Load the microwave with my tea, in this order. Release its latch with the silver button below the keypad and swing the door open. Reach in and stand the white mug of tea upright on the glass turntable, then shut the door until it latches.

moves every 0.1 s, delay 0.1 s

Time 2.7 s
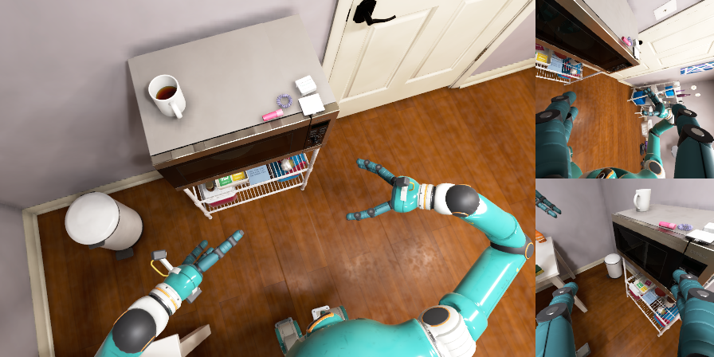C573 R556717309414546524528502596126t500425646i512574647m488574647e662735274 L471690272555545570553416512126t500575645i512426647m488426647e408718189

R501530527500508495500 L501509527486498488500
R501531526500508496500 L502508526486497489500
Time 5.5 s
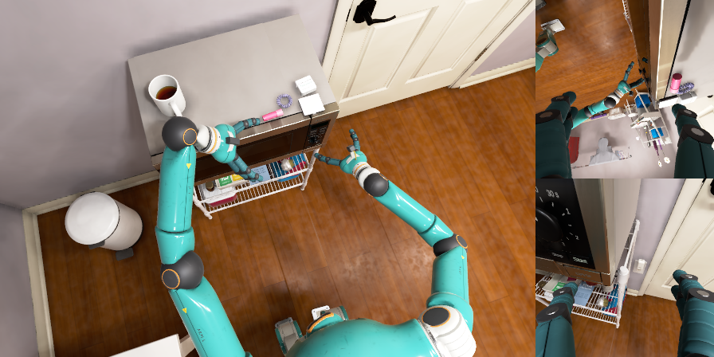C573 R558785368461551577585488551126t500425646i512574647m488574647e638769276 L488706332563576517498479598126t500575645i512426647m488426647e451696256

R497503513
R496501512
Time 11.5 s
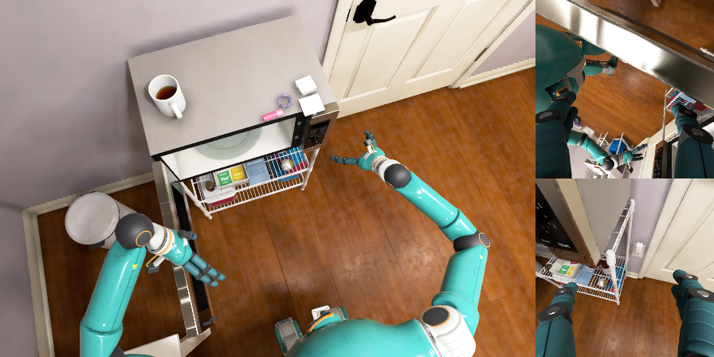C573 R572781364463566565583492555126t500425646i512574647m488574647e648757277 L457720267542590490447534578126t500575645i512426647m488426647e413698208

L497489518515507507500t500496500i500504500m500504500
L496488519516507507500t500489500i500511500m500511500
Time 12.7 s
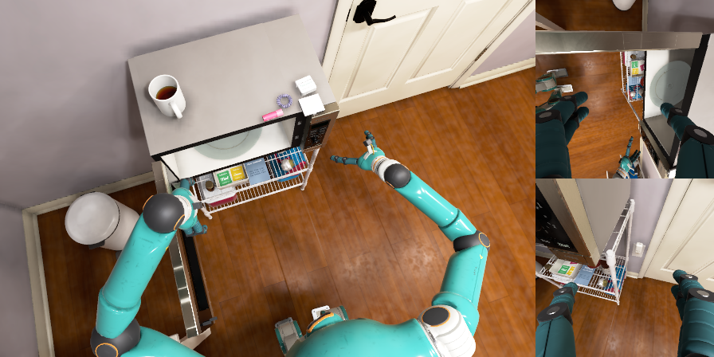C573 R572781364463566565583492555126t500425646i512574647m488574647e648757277 L452708297500596529481472594102t500560647i512441648m488441648e421691223

L498495528505509516500e514488515
R500501500 L498497528504509517500e515494519
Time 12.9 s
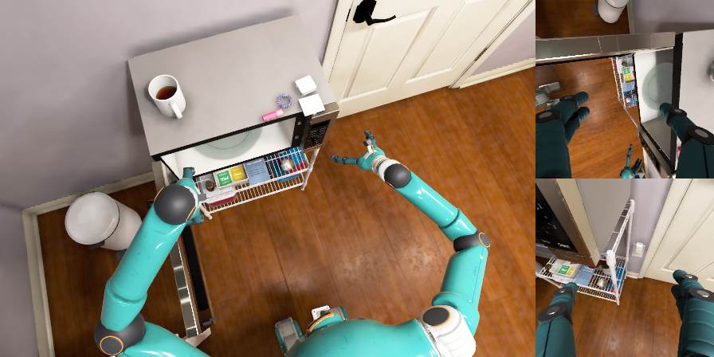C573 R572781364463566565583492555126t500425646i512574647m488574647e648757277 L451707303491594533491467594102t500560647i512441648m488441648e424688226

L498496529504509517500e515496519
L499497529503509516500t500501500e515496517
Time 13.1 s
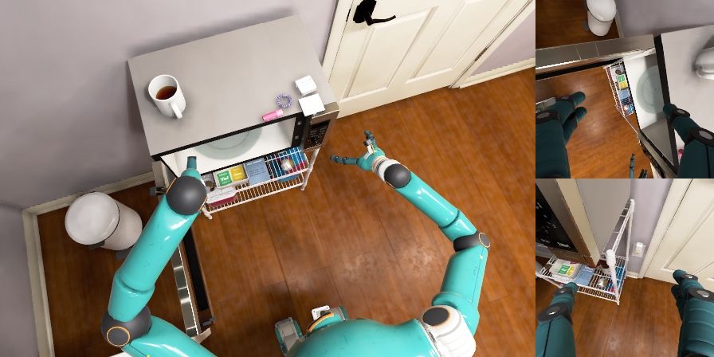C573 R572782364463566565583492555126t500425646i512574647m488574647e648757277 L450706310481591536502464593108t500563646i512438647m488438647e427687231

L499497528502508516500
L498499528502508516500
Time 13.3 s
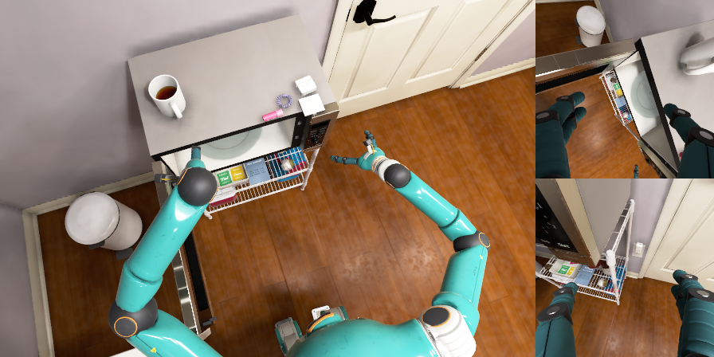C573 R572782364463566565583492555126t500425646i512574647m488574647e648757277 L450705316473588539513464592109t500564646i512438647m488438647e431686234

L498499529502509516500
L498499528501510516500
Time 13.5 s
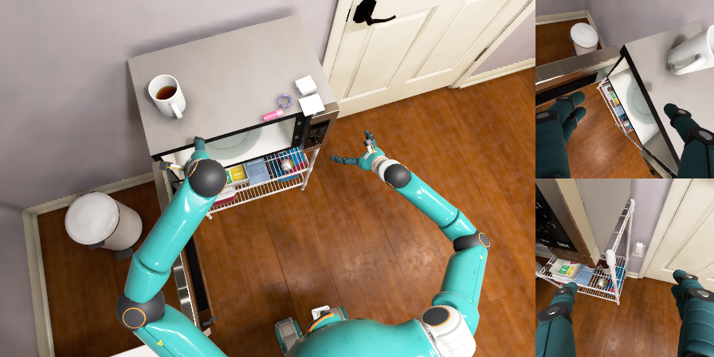C573 R572782364463566565583492555126t500425646i512574647m488574647e648757277 L449705322465584541523465591109t500564646i512437647m488437647e434685238

L498499528501510517500
L498500528501510516500
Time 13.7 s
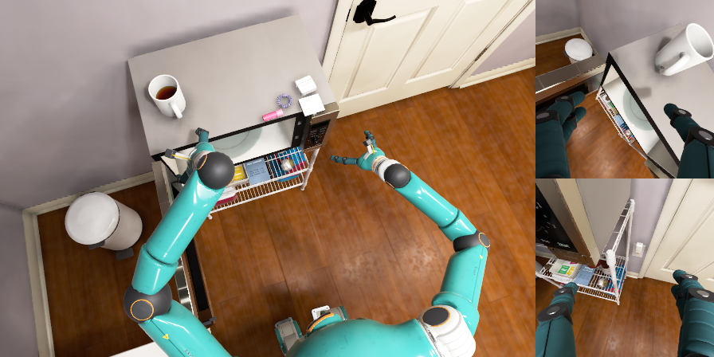C573 R572782364463566565583492555126t500425646i512574647m488574647e648757277 L448704329458579544534468589109t500564646i512437647m488437647e438685242

L498501528501510516500
L497501527501510516500
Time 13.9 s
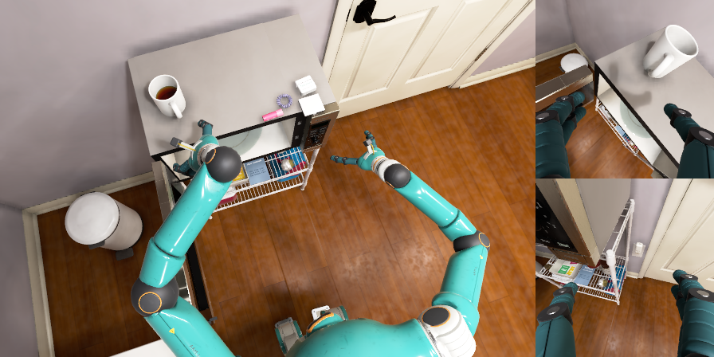C573 R572782364463566565583492555126t500425646i512574647m488574647e648757277 L447704335452574548544473586109t500564646i512437647m488437647e441685244

L497501526501510516500
L497501526501510515500
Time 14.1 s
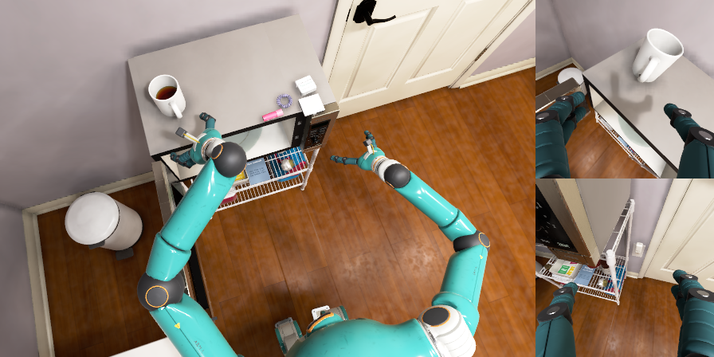C573 R572782364463566565583492555126t500425646i512574647m488574647e648757277 L446704341447567552553479582109t500564646i512437647m488437647e444686247

L497502525500510515500
L497502524500510515500
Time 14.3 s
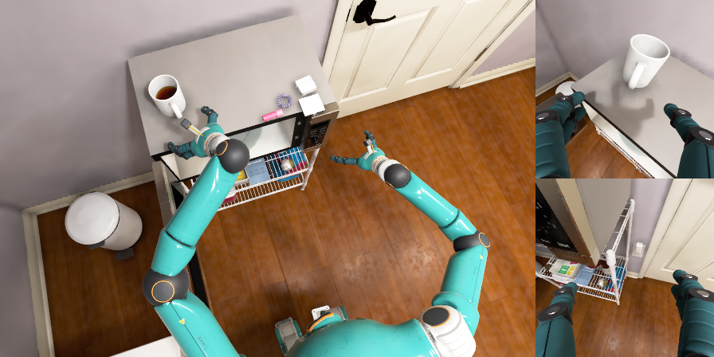C573 R572782364463566565583492555126t500425646i512574647m488574647e648757277 L446704347444561556561485578109t500564646i512437647m488437647e446686249

L498501522501509513500
L499501517500508510500
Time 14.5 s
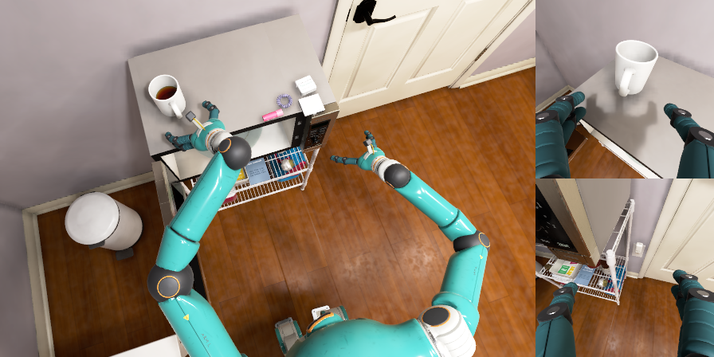C573 R572782364463566565583492555126t500425646i512574647m488574647e648757277 L445705352441555560568493573109t500564646i512437647m488437647e448687251

L498501512500506508500
L499500506
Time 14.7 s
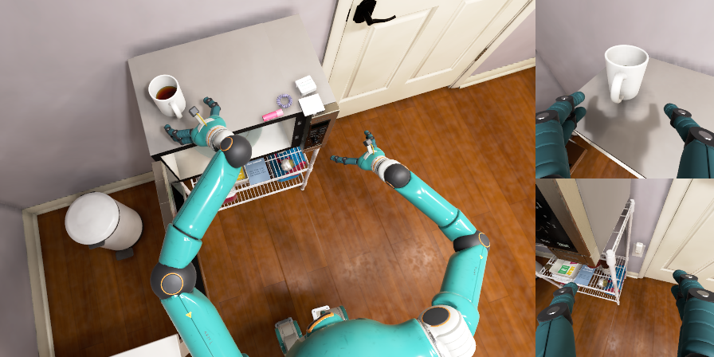C573 R572782364463566565583492555126t500425646i512574647m488574647e648757277 L444705356441550563573499569109t500564646i512437647m488437647e449688252

hold
hold
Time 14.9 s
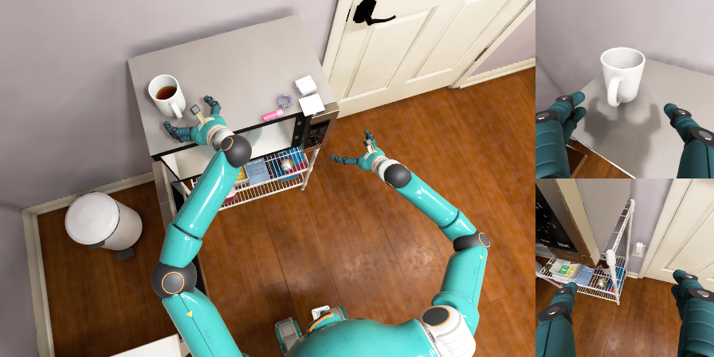C573 R572782364463566565583492555126t500425646i512574647m488574647e648757277 L444705356441549564573500568109t500564646i512437647m488437647e449689252

hold
L489501507500503501500t500495500i500503500m500503500
L478503514500506501500t500494500i500504500m500504500
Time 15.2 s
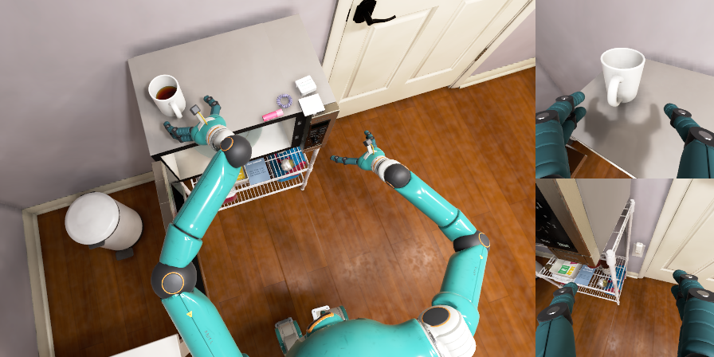C573 R572782364463566565583492555126t500425646i512574647m488574647e648757277 L444705357441549565574500568109t500564646i512437647m488437647e449689252

L474504517500506500500t500495500
L477503517501505500500t500499500i500500499m500500499
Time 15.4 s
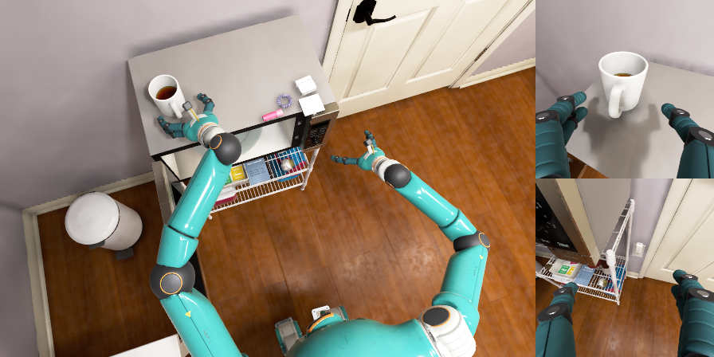C573 R572782364463566565583492555126t500425646i512574647m488574647e648757277 L438705360444549567577500564102t500559646i512440647m488440647e448690252

L483502517501503500500t500496501i500504501m500504501
L486502518t500501500i500502500m500502500
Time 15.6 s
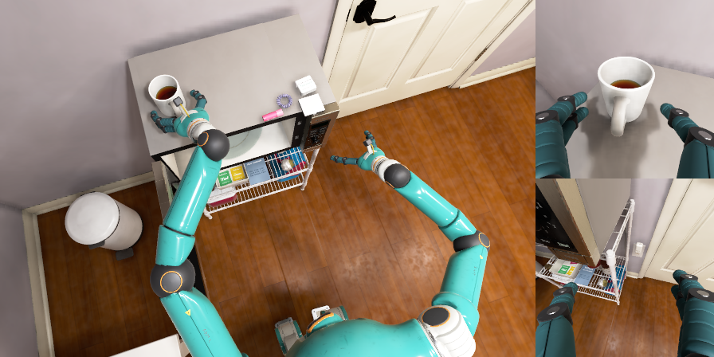C573 R572782364463566565583492555126t500425646i512574647m488574647e648757277 L433706364446548569579500562101t500559646i512441647m488441647e448691252

L487503518t500498500i500505500m500505500
L488503516t500498499
